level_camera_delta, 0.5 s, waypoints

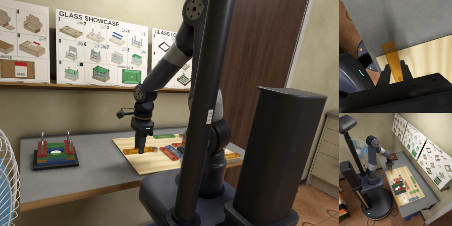R -68 382 840, 0 100 1, -50 -1 87, 29. Base. Camera 463, 3 26 97, 99 -14 0

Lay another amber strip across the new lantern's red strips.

R317446509499502501490 B500500500
